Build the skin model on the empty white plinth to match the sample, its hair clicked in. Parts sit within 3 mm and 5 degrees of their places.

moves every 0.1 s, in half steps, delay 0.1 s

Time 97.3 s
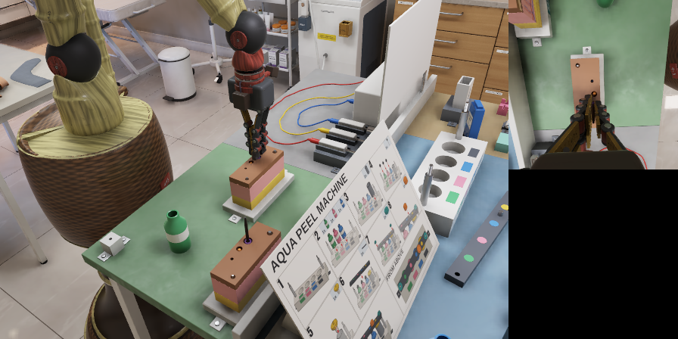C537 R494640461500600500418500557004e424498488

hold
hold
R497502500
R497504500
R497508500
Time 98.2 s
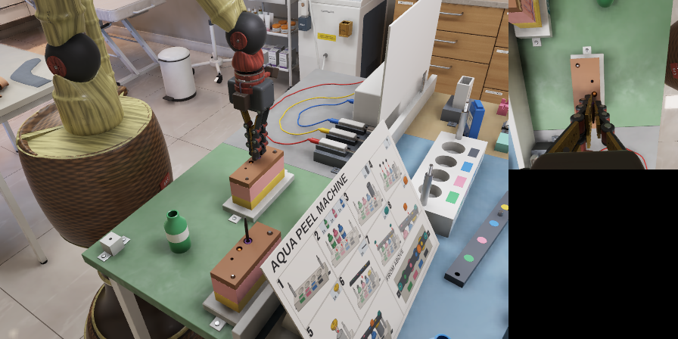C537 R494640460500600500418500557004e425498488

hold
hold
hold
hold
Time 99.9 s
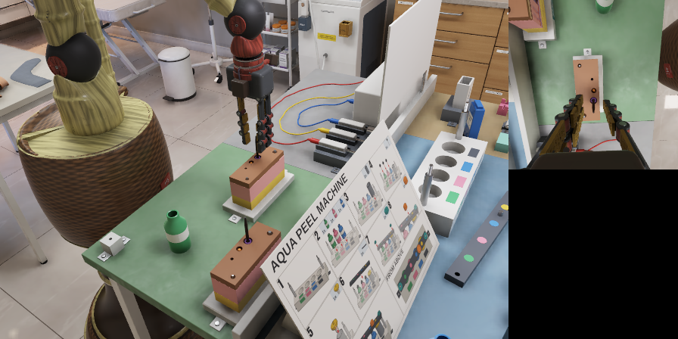C537 R494633461500600500418500557039e419494491

R481412507
R467418512500500500512
R461436515
R464456515
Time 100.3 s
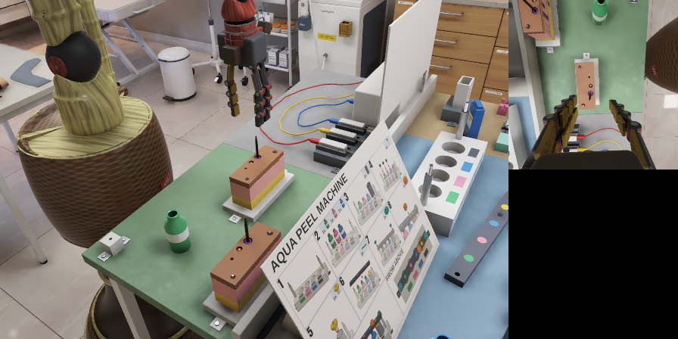C537 R491614462501600499418501557064e407489495

R480478508
R491492503
hold
hold
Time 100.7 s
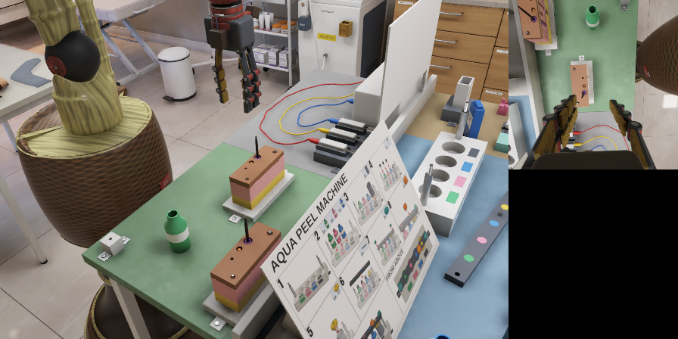C537 R486608464501600499418501557064e401487498

hold
hold
R496496498
R496496498
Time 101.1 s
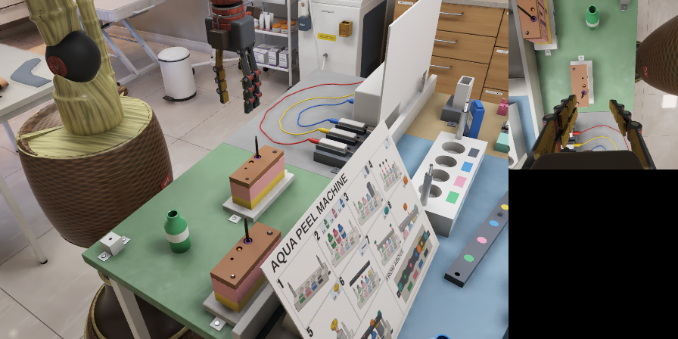C537 R486608464500600500418500557064e401487498

R496496498
hold
hold
hold
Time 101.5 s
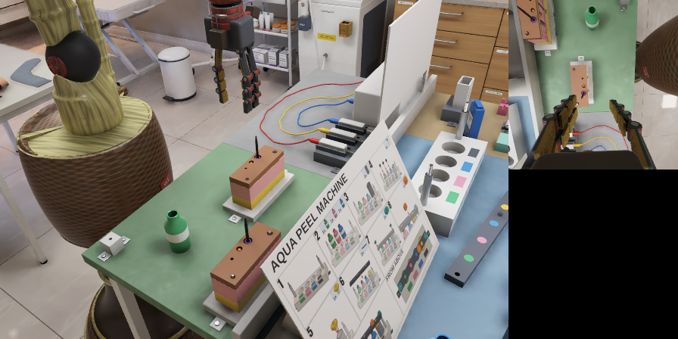C537 R486608464500600500418500557064e401487498

hold
hold
hold
hold
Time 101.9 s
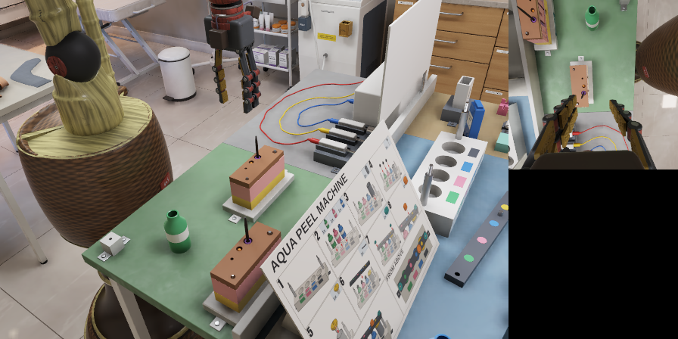C537 R486608464500600500418500557064e401487498

done
